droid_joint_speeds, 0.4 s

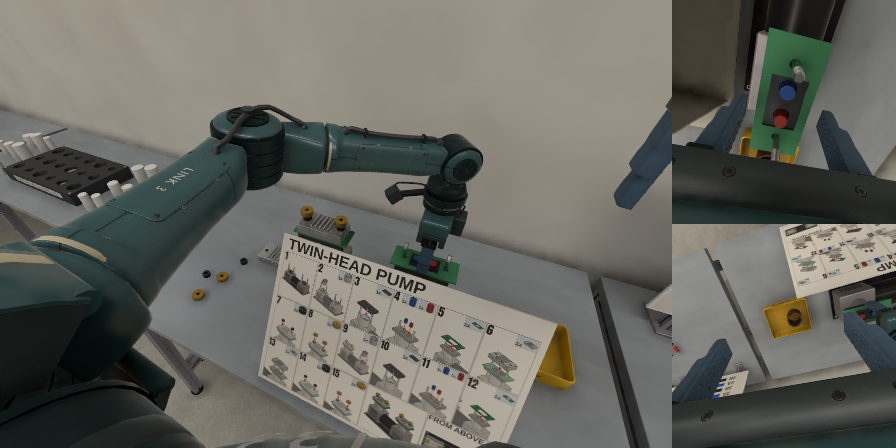R joints 135 35 -103 99 -52 98 -118, 394 -136 477, 0 0 -100, 0 100 0, 110. L joints 90 17 -99 71 93 -81 -33, 543 74 191, 0 0 -100, 100 6 0, 69. Torso joints 451. Base. Head 29 40. Camera 104 41 609, 67 37 -64, 48 -88 0

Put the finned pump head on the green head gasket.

[-0.01, 0.00, -0.01, 0.02, -0.01, -0.02, 0.01, 0.00, 0.21, 0.26, 0.08, 0.19, 0.11, -0.20, -0.08, 0.32, 0.009, 0.000, 0.000, 0.000, 0.00, 0.00]
